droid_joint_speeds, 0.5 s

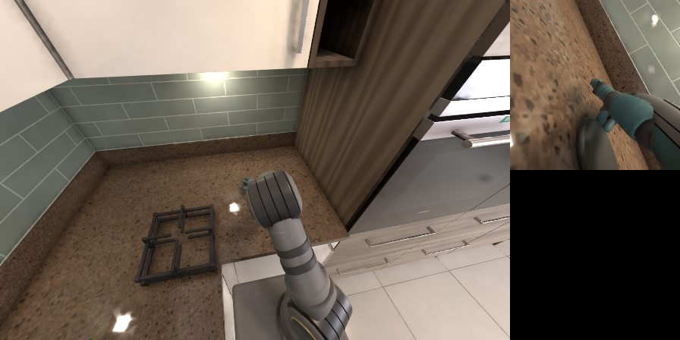R joints -35 32 -38 121 -46 -38 29, 548 58 -8, 38 -5 -93, 79 54 29, 0, tips 54 80 67, 19 68 89, 4 70 93. Torso joints 551. Base. Head -11 43. Camera 21 144 618, 72 -13 -68, -18 -98 0

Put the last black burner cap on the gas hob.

[0.02, -0.12, -0.03, 0.08, -0.11, 0.02, 0.00, 1.00, 0.000, 0.000, 0.000, 0.000, 0.000, 0.000, 0.000, 0.000, 0.000, 0.000, 0.000, 0.000, 0.000, 0.00, 0.00]
